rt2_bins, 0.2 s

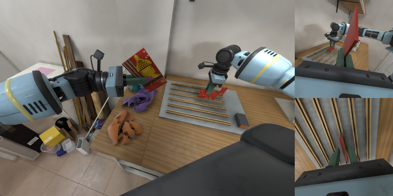R 498 -509 86, 0 0 -100, 82 -57 0, 26. L 481 -124 278, -20 -98 -4, -98 20 0, 3. Base. Camera 189 -27 511, 64 -23 -73, -34 -94 0

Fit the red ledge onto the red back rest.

0 128 128 118 128 128 128 195 128 128 128 128 128 128 254 128 128 128
